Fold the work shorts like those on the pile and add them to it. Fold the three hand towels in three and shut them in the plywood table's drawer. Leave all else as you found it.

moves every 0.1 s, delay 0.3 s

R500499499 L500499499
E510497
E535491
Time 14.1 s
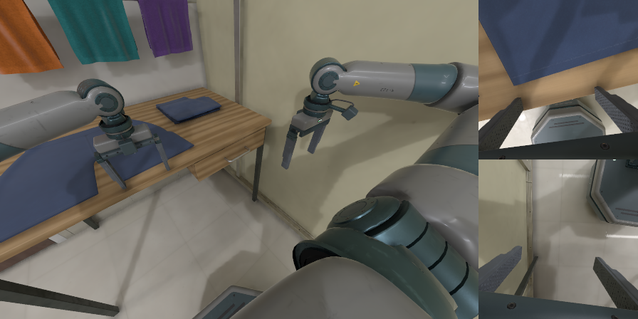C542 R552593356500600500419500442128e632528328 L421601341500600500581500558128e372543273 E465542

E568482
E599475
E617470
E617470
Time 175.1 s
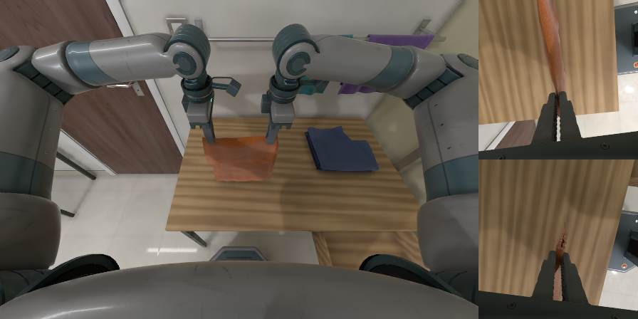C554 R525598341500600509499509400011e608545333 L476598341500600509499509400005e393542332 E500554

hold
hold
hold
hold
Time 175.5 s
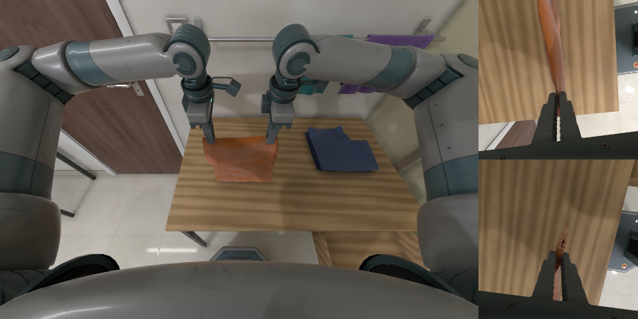C554 R525598341500600509499509400011e608545333 L476598341500600509499509400005e392542333 E500554

hold
hold
hold
hold
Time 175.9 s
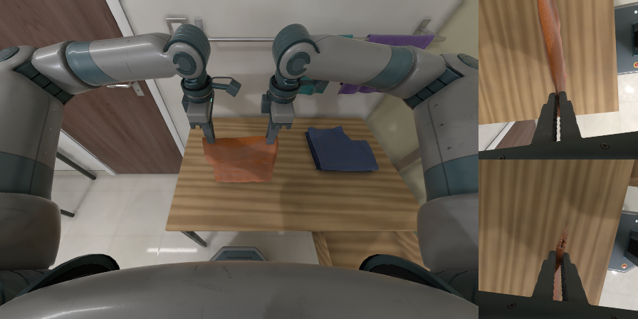C554 R525598341500600509499509400011e608545333 L476598341500600509499509400005e393542332 E500554

hold
B499499495
B498498486
R501499499 B496497476
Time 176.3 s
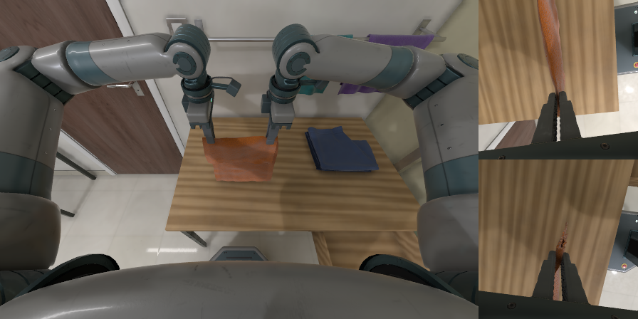C554 R525598341500600509499509400011e608545333 L476598341500600509499509400005e393542332 E500554

B495496466
B493494456
B492493448
B490492440
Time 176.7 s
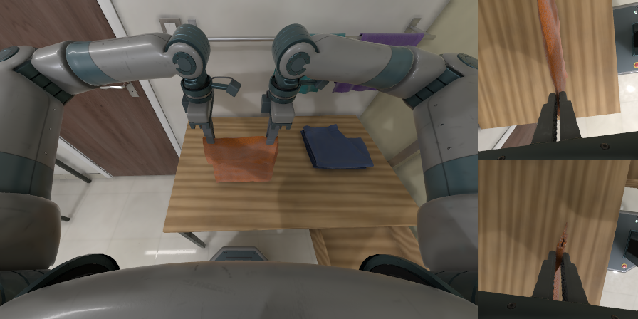C554 R525598341500600509499509400011e610545331 L477598341501600509499509400005e395542333 E500554

B489492433
B488491428
B488491424
B487490421
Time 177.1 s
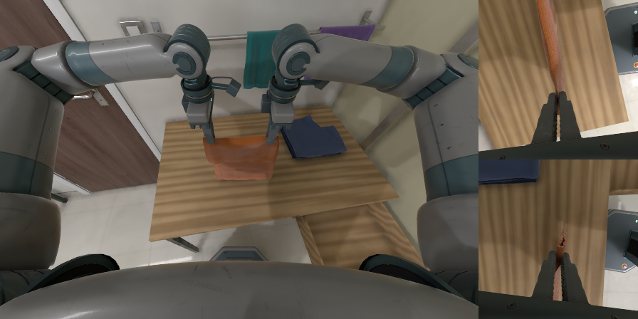C554 R525598341500600509499509400011e608545332 L477598341500600509500509400005e393542332 E500554

B487490418
B487490418
B487490419
B487490421
